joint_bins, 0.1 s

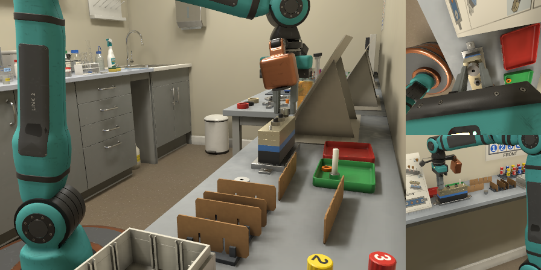R joints -46 1 105 0 74 114, 477 432 101, 0 0 -100, 93 37 0, 26. Camera 952 -253 244, -73 65 -24, 67 74 -4

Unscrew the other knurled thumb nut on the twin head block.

128 128 128 128 128 88 46
